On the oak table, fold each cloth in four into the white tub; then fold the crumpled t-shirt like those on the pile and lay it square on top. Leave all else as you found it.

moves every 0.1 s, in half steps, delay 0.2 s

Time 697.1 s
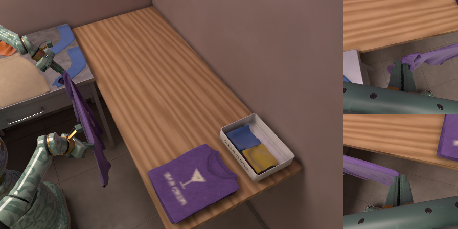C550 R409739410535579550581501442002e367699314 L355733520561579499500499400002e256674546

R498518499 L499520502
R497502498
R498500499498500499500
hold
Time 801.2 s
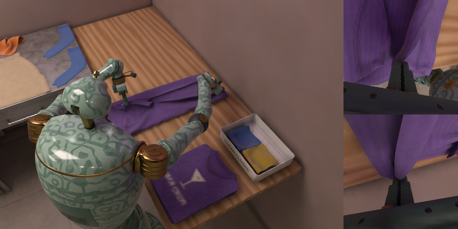C550 R562785536550573546443487581003e522740439 L430777503518592465529461413003e360750490

hold
hold
R500502500 L503504510495502497500
R500506500498498499500 L506512519490504493500
R497508500 L507514522490504490500
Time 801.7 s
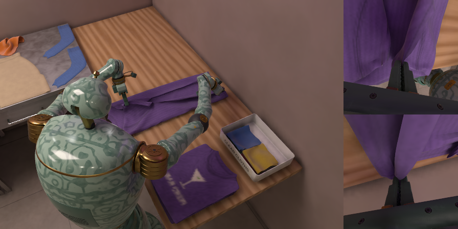C550 R562785535550573546443487581003e522740439 L430777502518592465529461413003e360749490

R497508500498500499500 L507514522491504491500
R498508499498500499500 L507512522491504491500
R500508500497500498500 L507514522491504491500
R499508502 L504516522490502490500
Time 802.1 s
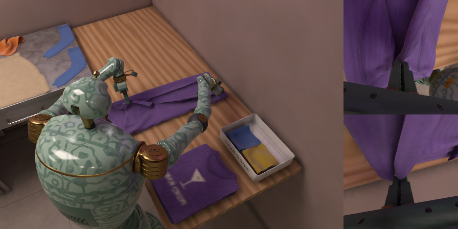C550 R562787536550573546443488581003e521740440 L432780506521589459525454415003e364751489

R496506502 L501518520490502490500
R497506500500500497500 L501518520491504491500
R499508502497498498500 L502518518490504493500
R499508502497498498500 L501518520490504493500
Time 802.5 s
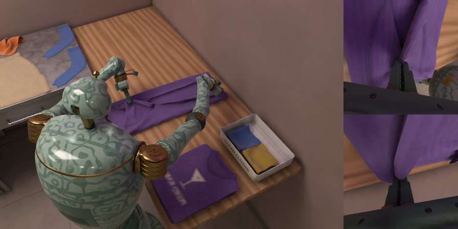C550 R562789536551574545443490581003e519740441 L433783511526583451520446418003e368751489

R497506500 L499516519491502491500
R498504499 L500508510495502494500
hold
L500500500
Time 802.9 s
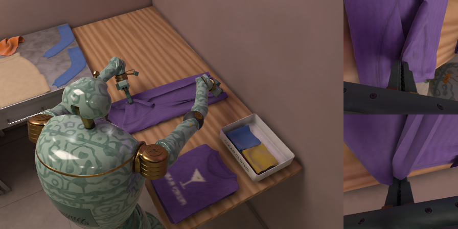C550 R561791537552574544442493581003e517740442 L433788516529577443514438423003e374750489

L498500499
hold
hold
R500498500500500500519 L497500500500500500519
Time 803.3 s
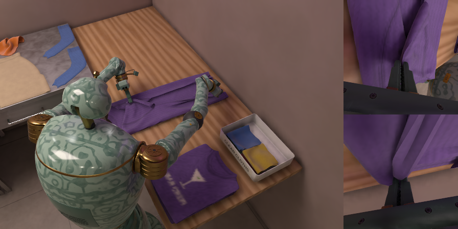C550 R561791537552574544442493581003e517740443 L433788516530576443513438423003e375750489

R499496502500500500528 L498500503502500501528
R494490501 L495492507505498503500
R492482497500500500509 L495482507508496506509
R492478494 L494478508511496508500
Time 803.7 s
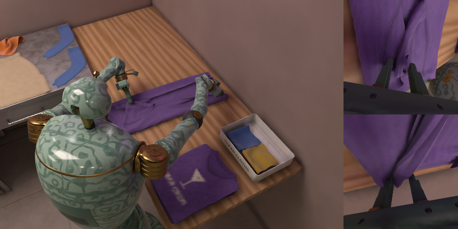C550 R561791537552574544442493581031e516740443 L433788517529577444513438422031e375750489

R492476494 L494478508512496511511
R489474492 L493480495516496511500
R485472490 L492480480521494515512
R485470487 L490480469523494516500
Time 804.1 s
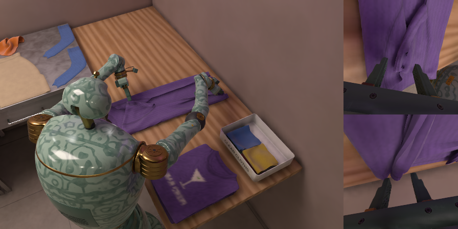C550 R559786536552574544442493581040e519740441 L432784519526583451520446418051e372748490

R485470487 L491480467523494516512e468504500
R485472487 L492482470523494516500
R483474486500502500500 L493482468523496516511
R481474482504510505500 L492492463522494513500
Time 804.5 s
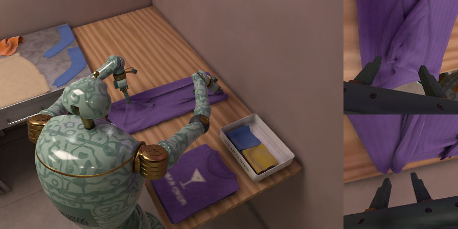C550 R556780534552574544442493581040e523741438 L430780513517593468528464411075e365749490

R478478480508518510500 L493504458521494512512
R476480478509522511500 L493510454521492512500
R475480480508524513500 L493510454521492512512
R476480478508524513500 L493510454521492512500e494498501
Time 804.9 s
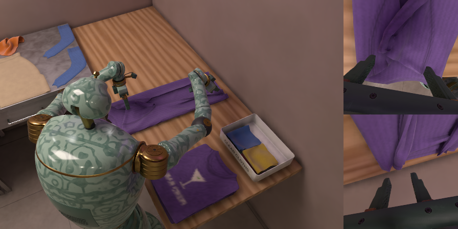C550 R552775530552574542450487585040e526742435 L428780505509598485535483408098e360748490

R476480478509522511500e504500498 L493508458518494513500e499496502
R486488485504514508500 L495506472511496508500e500494503
hold
R497500500500502500500
